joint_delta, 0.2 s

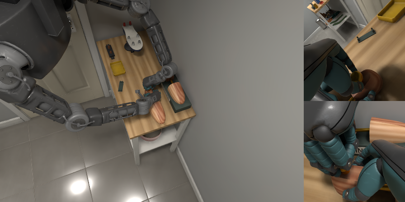R joints 23 -1 -47 53 71 -35 -16, 451 152 32, -36 56 -75, 84 55 1, 46, tips 16 12 125, 21 72 125, 4 74 125, -13 74 121. L joints 74 21 -122 64 -54 73 45, 439 158 80, 0 1 -100, 96 27 0, 12, tips 16 -26 124, 15 -63 125, 6 -44 65, -10 -42 58. Torso joints 631. Base. Camera 558 -513 1108, -7 49 -87, 98 21 4

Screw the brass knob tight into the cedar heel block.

R501500500499500499500485t500524496i500488497m500493498r500496499 L502489495497487513479488t500491498i501509498m500500498r500500499 B500500500
